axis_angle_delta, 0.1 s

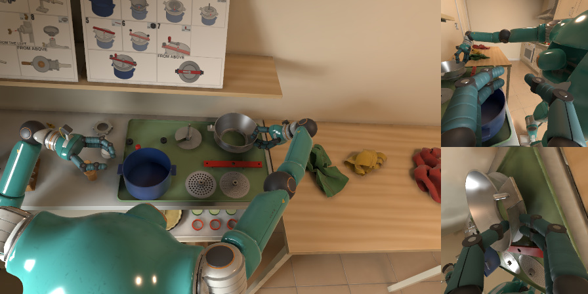R 655 -304 74, 19 66 -73, -20 -70 -68, 14, tips 0 -16 145, 12 16 147, -12 16 147. L 305 150 246, -11 -99 -7, -99 10 4, 34, tips 0 26 146, 12 -25 147, -12 -25 147. Base. Camera -162 -180 1033, 61 1 -79, 18 -98 13

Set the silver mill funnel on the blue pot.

right position: 0.0 0.0 0.0; rotation: -0.69 0.26 -0.67 0.1; gripper: 0.6; thumb: 0.0 0.5 0.0; index: 0.0 -0.5 0.0; middle: 0.0 -0.5 0.0
left position: 0.0 0.0 0.0; gripper: 3.3; thumb: 0.0 0.0 0.0; index: 0.0 0.0 0.0; middle: 0.0 0.0 0.0
base: 0.0 0.0 0.0
